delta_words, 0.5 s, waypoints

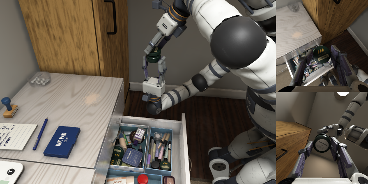R 60 385 708, -7 -100 -2, 87 -5 -48, 54. L 59 321 705, -40 84 36, 60 -6 80, 54. Camera 812, 0 60 80, 100 -1 0

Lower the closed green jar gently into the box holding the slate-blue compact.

R right 0 close 12 L down 11 tipaway 0 close 10
